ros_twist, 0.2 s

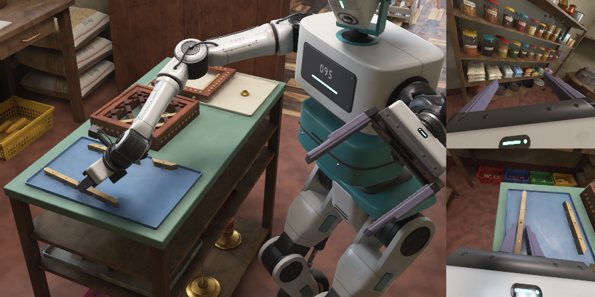R 671 -286 33, 35 -58 -73, -86 -52 0, 24. L 425 424 440, 95 8 -29, 20 -88 44, 128. Base. Camera 885 931 967, -38 -73 -57, -89 45 1

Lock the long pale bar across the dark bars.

right_twist: {linear: {x: 0.000, y: -0.001, z: -0.028}, angular: {x: 0.00, y: 0.00, z: 0.00}}
right_gripper: {position: 0.025}
left_twist: {linear: {x: 0.000, y: 0.000, z: 0.000}, angular: {x: 0.00, y: 0.00, z: 0.00}}
left_gripper: {position: 0.128}
cmd_vel: {linear: {x: 0.000, y: 0.000}, angular: {z: 0.00}}
